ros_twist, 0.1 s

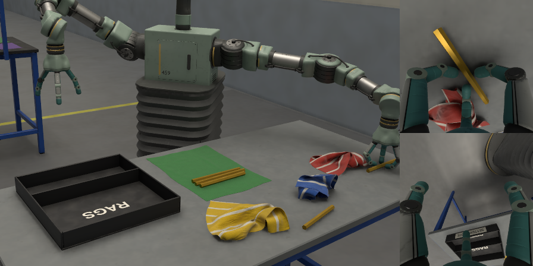R 414 -346 190, 0 0 -100, 0 100 0, 142, tips 0 -82 147, 71 41 147, -71 41 147. L 244 801 3, -1 0 -100, 63 78 -1, 33, tips 0 25 133, 21 -12 133, -21 -12 133. Base. Camera 1883 512 655, -92 -21 -34, -24 97 4

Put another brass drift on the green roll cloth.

right_twist: {linear: {x: 0.000, y: 0.000, z: 0.000}, angular: {x: 0.00, y: 0.00, z: 0.00}}
right_gripper: {position: 0.142}
right_thumb: {thumb_x: 0.000, thumb_y: 0.000, thumb_z: 0.000}
right_index: {index_x: 0.000, index_y: 0.000, index_z: 0.000}
right_middle: {middle_x: 0.000, middle_y: 0.000, middle_z: 0.000}
left_twist: {linear: {x: 0.000, y: 0.000, z: 0.000}, angular: {x: 0.00, y: 0.00, z: 0.00}}
left_gripper: {position: 0.033}
left_thumb: {thumb_x: 0.000, thumb_y: 0.000, thumb_z: 0.000}
left_index: {index_x: 0.000, index_y: 0.000, index_z: 0.000}
left_middle: {middle_x: 0.000, middle_y: 0.000, middle_z: 0.000}
cmd_vel: {linear: {x: 0.000, y: 0.000}, angular: {z: 0.00}}
